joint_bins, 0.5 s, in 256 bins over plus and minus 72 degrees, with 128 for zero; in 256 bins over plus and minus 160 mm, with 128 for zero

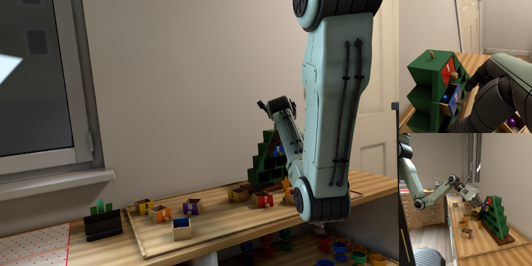R joints 83 10 121 -20 -82 73, 109 -590 186, 33 -54 -77, -85 -53 0, 41, tips 19 15 149, 20 97 150, 8 53 90, -13 48 80. Torso joints 618. Base. Camera 256 514 391, 15 -98 -10, -99 -14 -10

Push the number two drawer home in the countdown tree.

123 130 127 127 125 127 91 128 128 128 128 128 128 128 128 128 128 128 128 128 128 128 128
